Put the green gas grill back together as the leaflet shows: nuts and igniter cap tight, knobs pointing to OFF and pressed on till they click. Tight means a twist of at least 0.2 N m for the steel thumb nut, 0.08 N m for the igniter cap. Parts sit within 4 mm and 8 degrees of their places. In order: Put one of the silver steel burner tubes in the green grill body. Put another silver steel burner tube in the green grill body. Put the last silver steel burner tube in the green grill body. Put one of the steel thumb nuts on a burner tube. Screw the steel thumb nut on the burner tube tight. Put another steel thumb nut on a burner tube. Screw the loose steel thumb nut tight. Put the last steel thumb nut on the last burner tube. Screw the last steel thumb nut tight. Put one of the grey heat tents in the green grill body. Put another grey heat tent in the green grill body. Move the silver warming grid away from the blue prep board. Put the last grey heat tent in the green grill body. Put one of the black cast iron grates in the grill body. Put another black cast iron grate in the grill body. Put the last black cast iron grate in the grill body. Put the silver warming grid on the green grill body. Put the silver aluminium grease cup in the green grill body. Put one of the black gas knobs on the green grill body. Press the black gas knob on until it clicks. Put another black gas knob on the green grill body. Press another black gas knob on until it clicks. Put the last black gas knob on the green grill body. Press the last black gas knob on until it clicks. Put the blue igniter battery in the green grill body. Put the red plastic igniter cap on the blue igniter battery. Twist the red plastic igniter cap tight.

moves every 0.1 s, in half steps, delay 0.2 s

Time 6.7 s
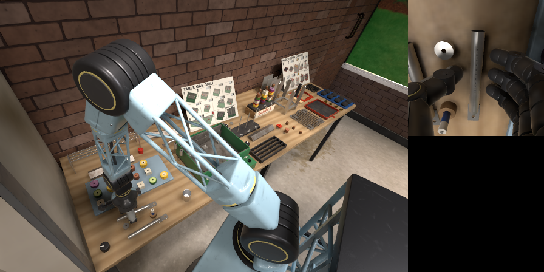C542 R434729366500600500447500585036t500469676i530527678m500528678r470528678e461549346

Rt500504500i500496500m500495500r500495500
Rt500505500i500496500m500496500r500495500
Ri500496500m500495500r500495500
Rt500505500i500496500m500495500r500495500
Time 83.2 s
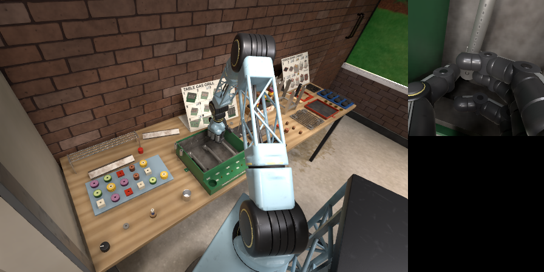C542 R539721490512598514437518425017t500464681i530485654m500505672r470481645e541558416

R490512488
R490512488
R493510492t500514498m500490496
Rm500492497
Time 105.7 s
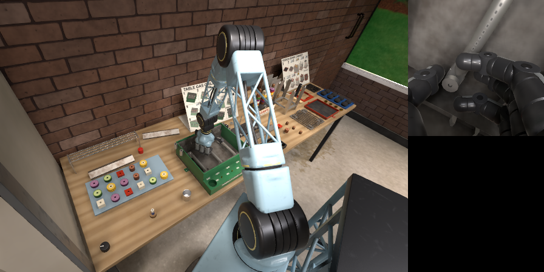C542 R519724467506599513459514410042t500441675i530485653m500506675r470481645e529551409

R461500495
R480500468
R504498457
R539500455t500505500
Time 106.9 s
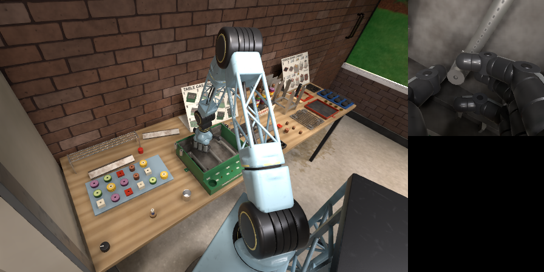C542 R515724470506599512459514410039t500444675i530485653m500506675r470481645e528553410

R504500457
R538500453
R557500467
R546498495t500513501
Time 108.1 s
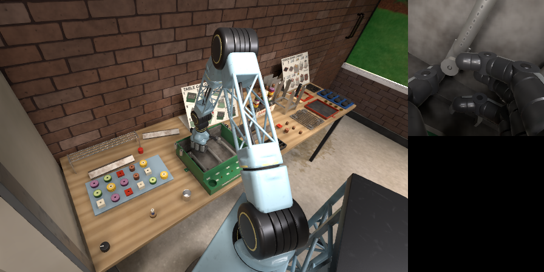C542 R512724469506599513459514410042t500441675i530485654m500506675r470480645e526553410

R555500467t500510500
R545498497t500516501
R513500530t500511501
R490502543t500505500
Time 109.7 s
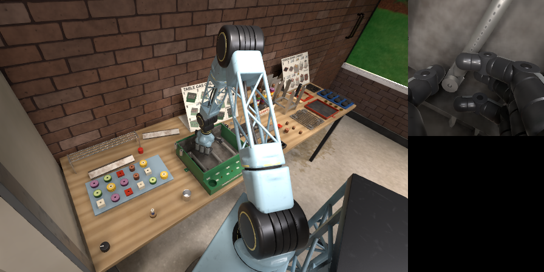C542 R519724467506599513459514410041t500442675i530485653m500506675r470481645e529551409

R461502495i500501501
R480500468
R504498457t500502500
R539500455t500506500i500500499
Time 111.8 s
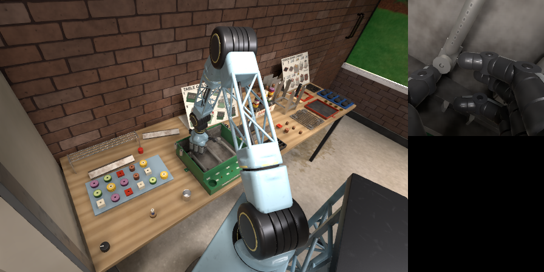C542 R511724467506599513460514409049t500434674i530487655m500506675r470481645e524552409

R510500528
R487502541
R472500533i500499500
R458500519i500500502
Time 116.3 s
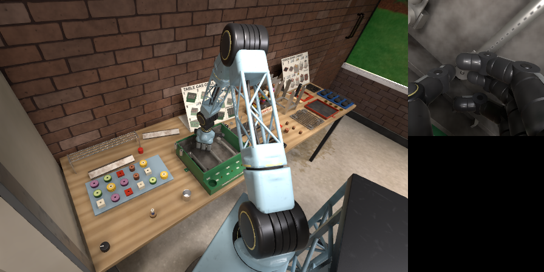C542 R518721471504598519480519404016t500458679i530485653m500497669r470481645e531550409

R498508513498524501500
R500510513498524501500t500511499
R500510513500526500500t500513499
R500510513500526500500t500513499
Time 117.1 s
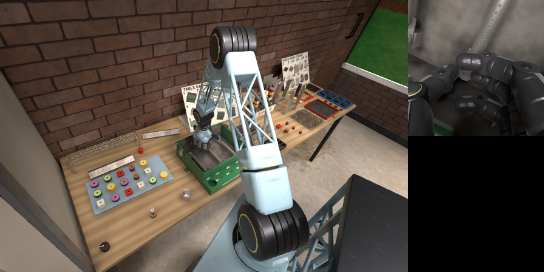C542 R517721473510598515449518416016t500462680i530485653m500502670r470481645e524552408

R503512512500516500500e487512506
hold
hold
hold
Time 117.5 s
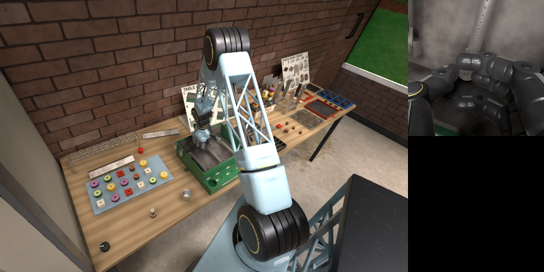C542 R517721473512598514437518424017t500463680i530485653m500503670r470481645e519553408

R496510501
R490510493
R489508491
R494508493
Rt500516498m500487493
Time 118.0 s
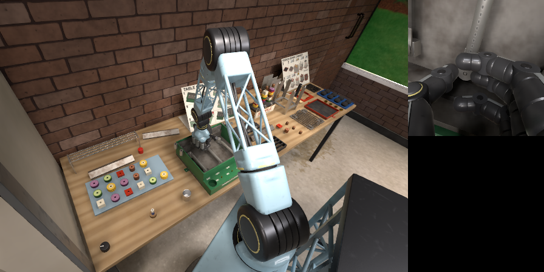C542 R516721473512598514437519425017t500461680i530485653m500501670r470481645e518553407

Rm500488493
R495506497t500491499m500503502
R497506497t500478499m500505504
Rt500475499m500506504
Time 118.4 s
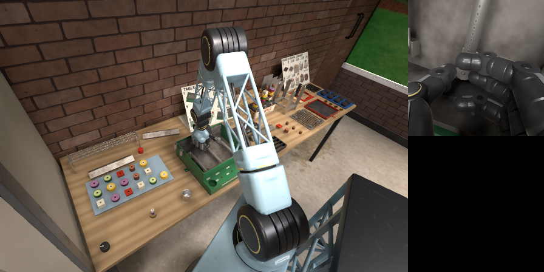C542 R516721472513598514437519425017t500459681i530485653m500499669r470481645e517553407

Rt500477498m500503502
Rt500489496m500499500
Rt500500496
Rt500505498
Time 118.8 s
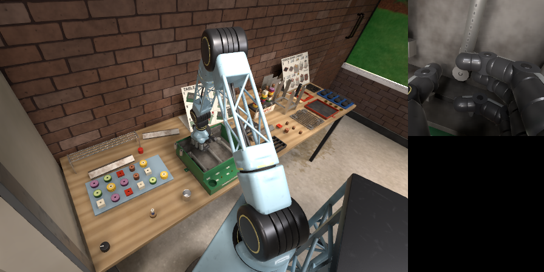C542 R515722472512598514436518425047t500433679i530485653m500503673r470481645e517553407

Rt500508499
hold
hold
hold
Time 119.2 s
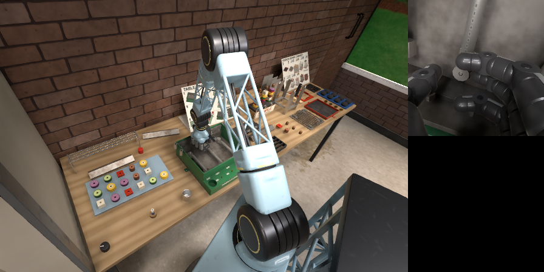C542 R516722472512598514436518425041t500438676i530485653m500502672r470481645e518553407

R498476501
R495448504t500501500
R485422513
R473410522
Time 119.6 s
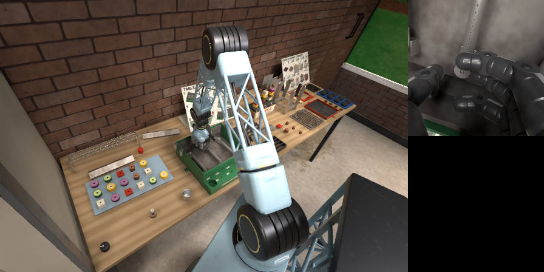C542 R515719472512598514436518425038t500440676i530485653m500502672r470481645e518552406

R458404535
R450406544
R448418544e492482479
R455434538
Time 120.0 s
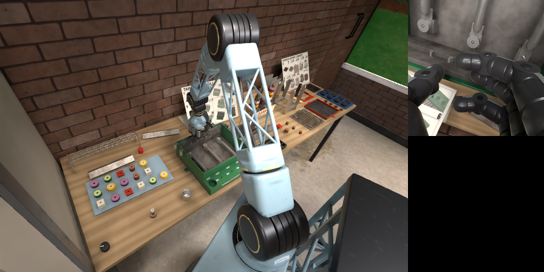C542 R509699478512598514436518425038t500441676i530485653m500502672r470481645e521542399

R466452527
R478466519
R489482512
hold
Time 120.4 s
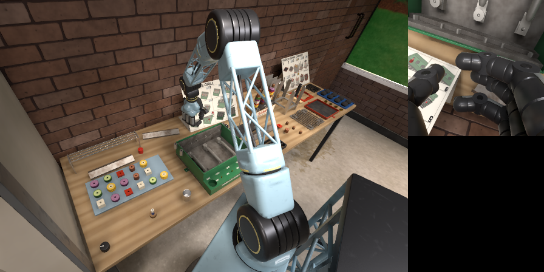C542 R500686485512598514436518425038t500441676i530485653m500502672r470481645e520540396

hold
hold
B500500499
B502500493
B504500481
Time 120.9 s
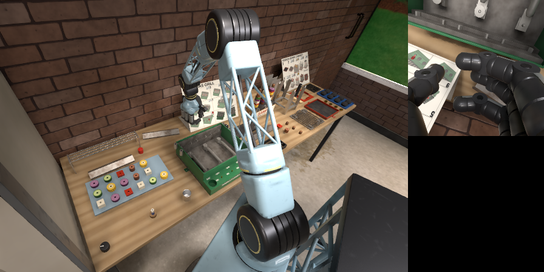C542 R499685486512598513436518425038t500441676i530485653m500502672r470481645e520539396

R502500501 B507500468
R504500501 B510500457
B512499448
R501502502 B513499441
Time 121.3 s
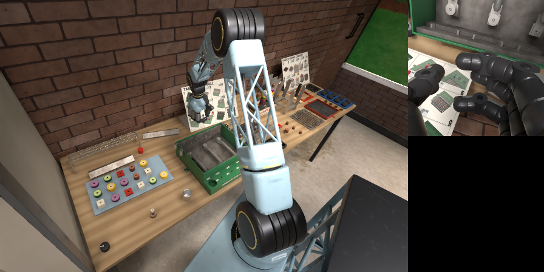C542 R512685492513598513431518430038t500441676i530485653m500502672r470481645e524539399

R502500501 B514499436
B515499433
B515499432
B514499436
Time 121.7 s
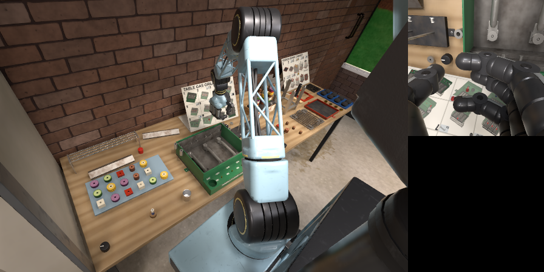C542 R544685503515598510419518444038t500441676i530485653m500502672r470481645e538539409

B512499442
B510499450
B508500460
R498500499 B505500473
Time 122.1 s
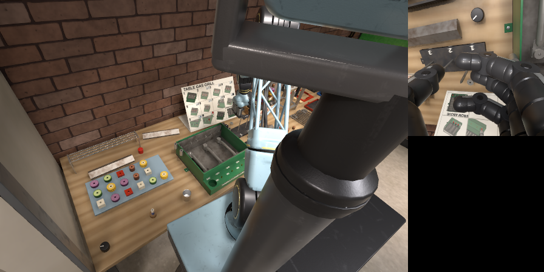C542 R576685507517598507410518460038t500441676i530485653m500502672r470481645e554539416

R496500499 B502500486
R496498499
hold
hold
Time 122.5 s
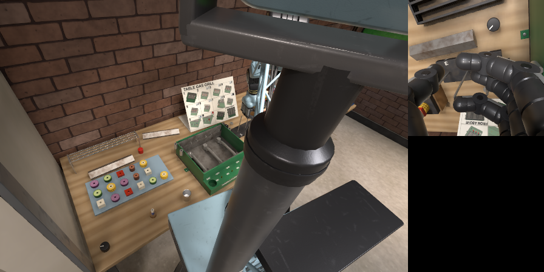C542 R587685508517598506408518466038t500441676i530485653m500502672r470481645e561539419

R500500500
hold
hold
R498498507500516500500
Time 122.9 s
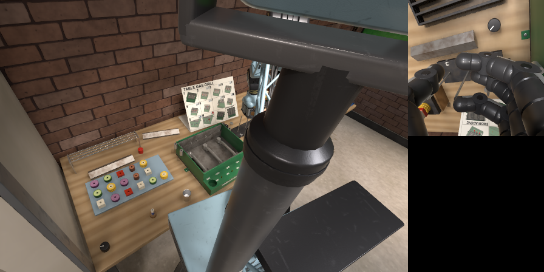C542 R587685507517598506408518466038t500441676i530485653m500502672r470481645e561539418

R496498516500536500500
R490498524500552500500
R489498528500564500500
R490498530500572500500
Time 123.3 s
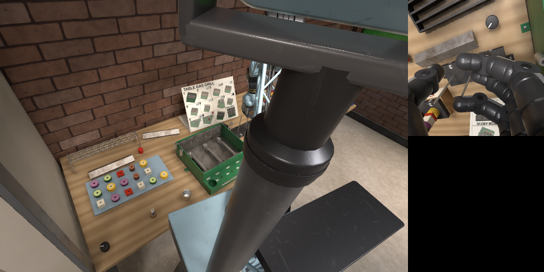C542 R587684510518598503403518483038t500441676i530485653m500502672r470481645e559541420

R491498534500578500500
R489498534500580500500
R489496534500580500500
R491498534500578500500
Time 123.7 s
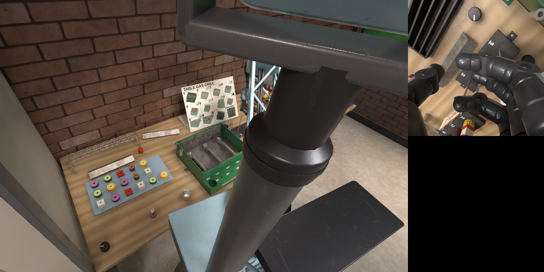C542 R585684516516598493409517537038t500441676i530485653m500502672r470481645e552548427

R491498534500578500500
R491500534500580500500
R491502534502580499500
R491504532502580499500
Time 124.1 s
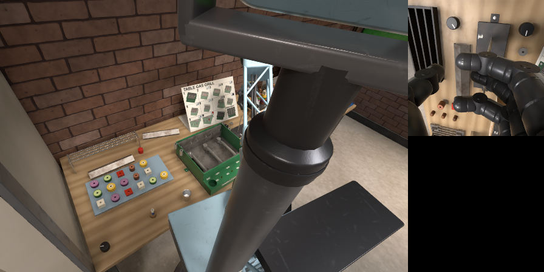C542 R582683523510598485445518582038t500441676i530485653m500502672r470481645e549559435

R491504532500578500500
R491506532501578502500
R493510531502580499500
R493514531502580499500e499538519
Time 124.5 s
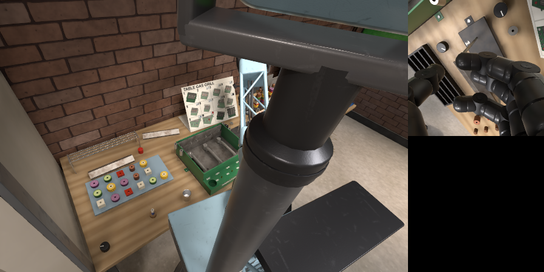C542 R580684530500598482501518598038t500441676i530485653m500502672r470481645e549569440

R491516532502580501500e501536516
R490522530501580502500
R492530529500578500500
R493544531502578499500
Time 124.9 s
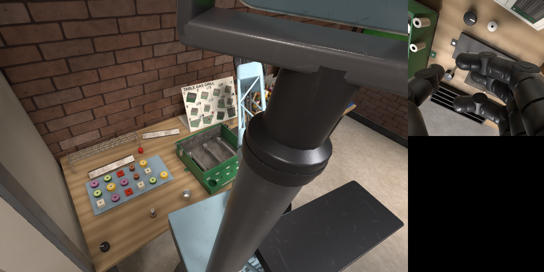C542 R578687537490599486557517580038t500441676i530485653m500502672r470481645e549577444

R490562530502574499500
R494578521502556499500
R495586512502534499500
R497574505
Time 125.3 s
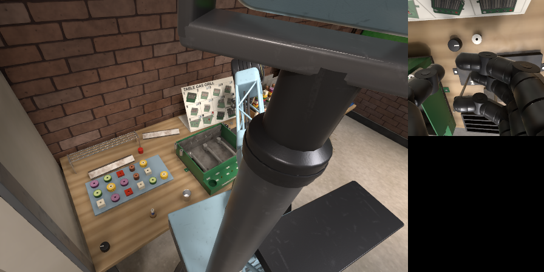C542 R576698544484599493591517538038t500441676i530485653m500502672r470481645e549586448

R500552500502504499500
R499526498
hold
R500500500
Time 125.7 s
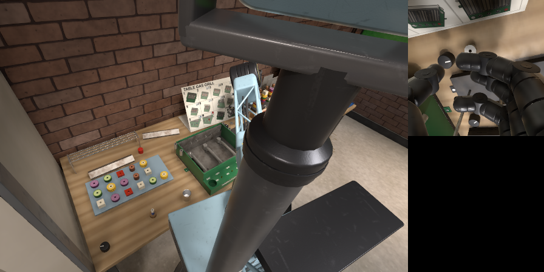C542 R576712545484599495595517528038t500441676i530485653m500502672r470481645e550595450

hold
R500504500
R499520504
R496538507
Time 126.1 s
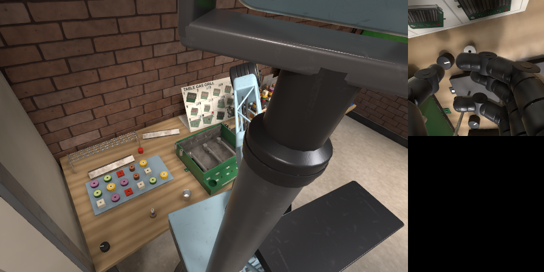C542 R576712545484599495595517528038t500441676i530485653m500502672r470481645e550595450

R496554507
R496558507
R497554505
R499546502
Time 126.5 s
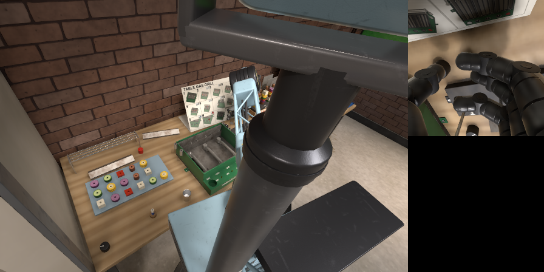C542 R575721546484599495594517528038t500441676i530485653m500502672r470481645e551601452

R500534500
R500524500e494518502
R500510500
hold
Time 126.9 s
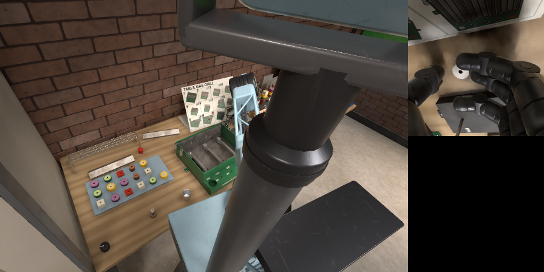C542 R575730547484599495594517528038t500441676i530485653m500502672r470481645e552609453

Rm500502501
Rm500503501
R500502500t500513500i500503504m500503501
Rt500515500m500498498
Rt500514500m500495497
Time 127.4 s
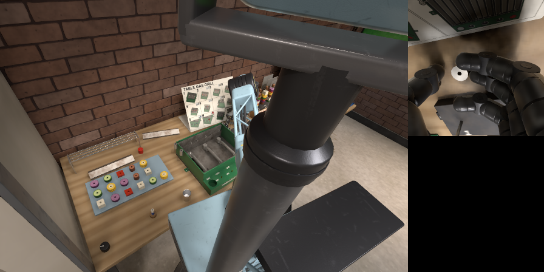C542 R575731547484599495594517528037t500441676i530485653m500501672r470481645e551610453

Rt500512500i500502503m500493496
Rt500512499m500496497
Rt500513498
Rt500514498i500501501
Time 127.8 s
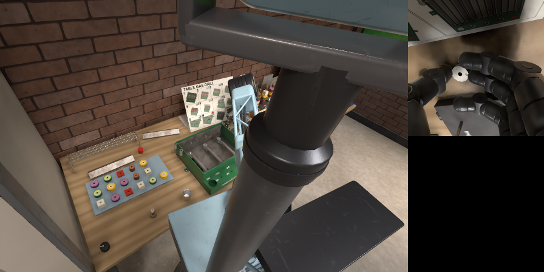C542 R574731547484599495594517528021t500454676i530488658m500498669r470481645e551610453

Rt500514497m500494496
Rt500514497
hold
Rt500513498m500493496
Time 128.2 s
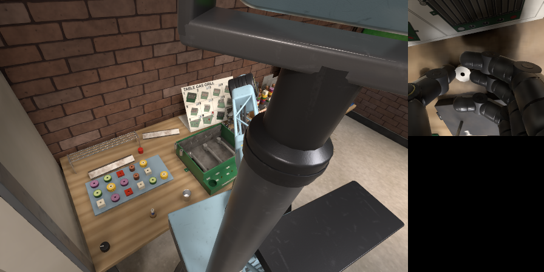C542 R574731547484599495594517528019t500459676i530489659m500501670r470481645e551610453

hold
hold
R502476499
R502446499
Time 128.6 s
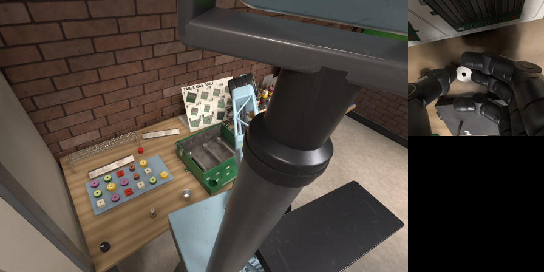C542 R574731547484599495594517528019t500461676i530489660m500503671r470481645e551610453

R498414501
R497398497
R488386489
R478386473
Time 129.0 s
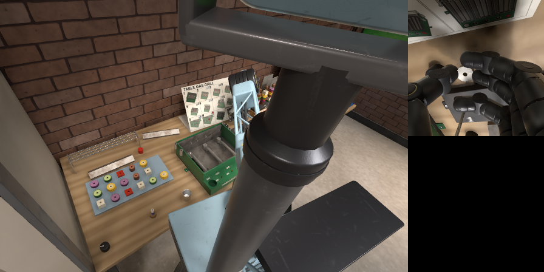C542 R575721547484599495594517528019t500462676i530489660m500504671r470481645e550602452

R456410448500502500500
R437444427498504501500e435396455
R424474410498504501500e428408452
R417492403498504501500
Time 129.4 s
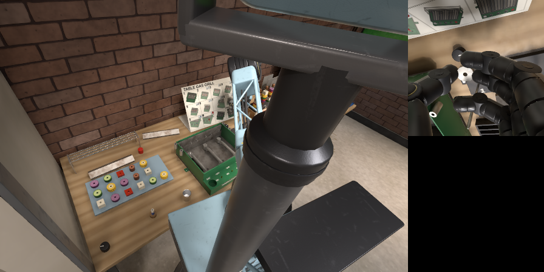C542 R570699541484599496595516528019t500462676i530489660m500504671r470481645e544581446

R419500401498504501500
R417500401498504499500
R417502401498504499500
R417502401498504501500
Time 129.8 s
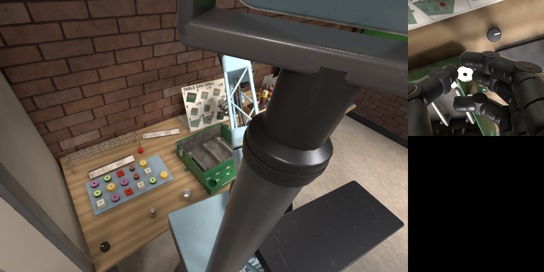C542 R553695521483599497595517524019t500462676i530489660m500504671r470481645e530562435

R419500401498504501500
R417500401498504501500e450452444
R417502401498504499500
R417502401498506499500
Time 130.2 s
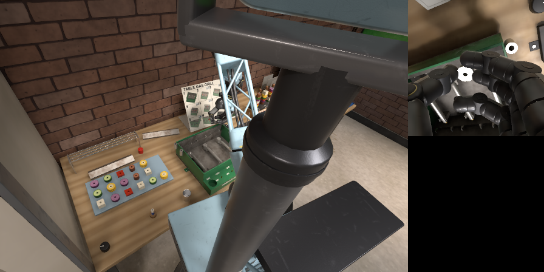C542 R536696500483599498596517521019t500462676i530489660m500504671r470481645e520548422

R419502403
R419506403498504501500
R425526409498504501500
R433548420498504501500
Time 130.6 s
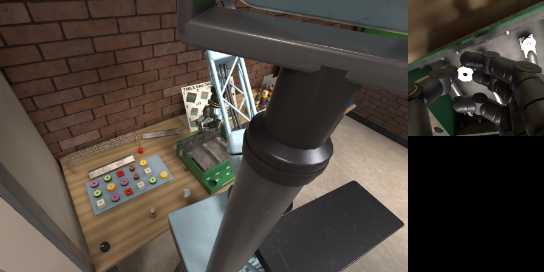C542 R517696479484599498597516518019t500462676i530489660m500504671r470481645e510538410

R455568446
R477576471
R493566490500500500500
R498548499
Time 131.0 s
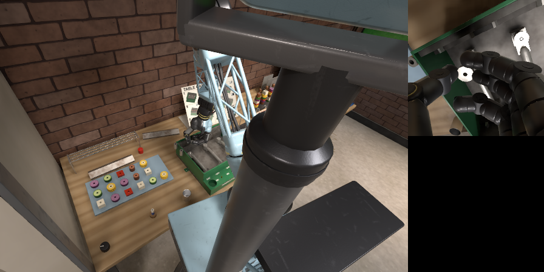C542 R504706462484599498598517514019t500462676i530489660m500504671r470481645e505538406

R498524499
hold
R502500499
hold
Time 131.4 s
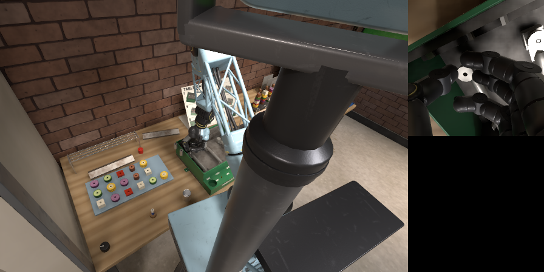C542 R502717461484599498598516515019t500462676i530489660m500504671r470481645e505544413

hold
R498502501499500498500m500490494
R496506501500500494500
R496508499502500493500
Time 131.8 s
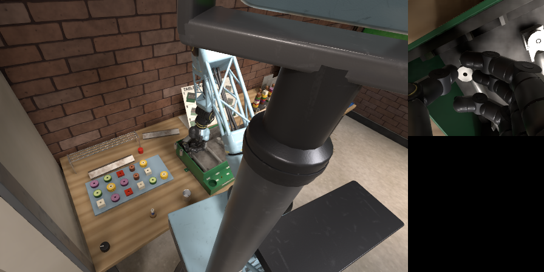C542 R502717461484599498598516514019t500462676i530489660m500504671r470481645e505544413

R498506499
R502504499
R501506502
R500506500
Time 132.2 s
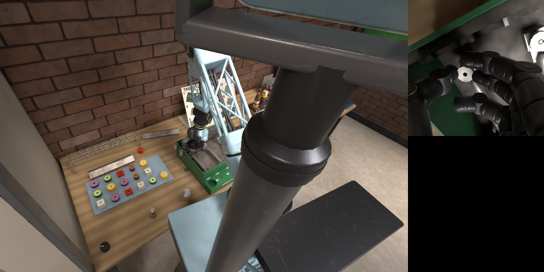C542 R502718461487599499598513515018t500462676i530489660m500504670r470481645e501545412

R500504500
R502504499
R500506500
R499508498e492508502
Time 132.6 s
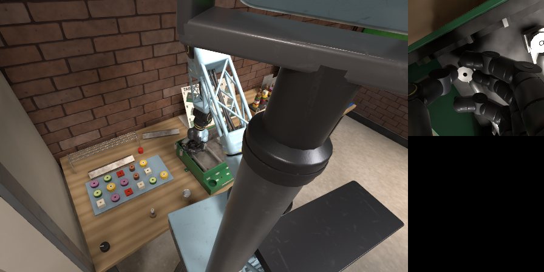C542 R502719461487599499598513515018t500462676i530489660m500504670r470481645e502546413

R500500500e499500498
Re502498499
hold
hold
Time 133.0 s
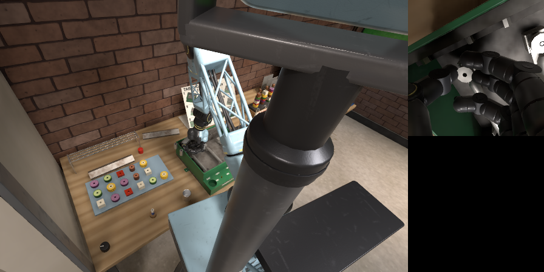C542 R502720461487599499598513515018t500462676i530489660m500504670r470481645e502546413

hold
hold
R499500498
hold
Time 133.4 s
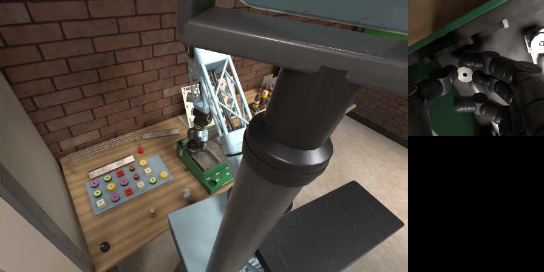C542 R502720461487599499598513515018t500462676i530489660m500504670r470481645e502546413

R497500497498500501500
hold
R501502498
hold
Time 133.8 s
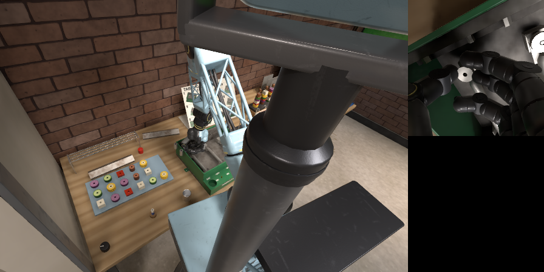C542 R501720461487599498598513514018t500462676i530489660m500504670r470481645e501546413

R504500499
R502500501
R503500503
R501500504
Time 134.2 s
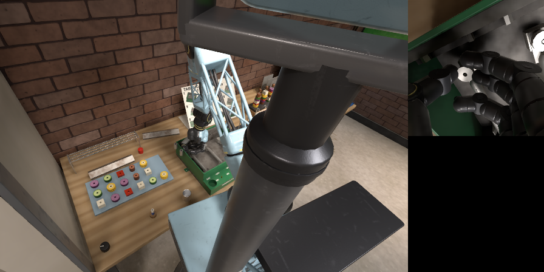C542 R502720460487599498598513514018t500462676i530489660m500504670r470481645e502546414

hold
R500502500
R499504498
R499506498
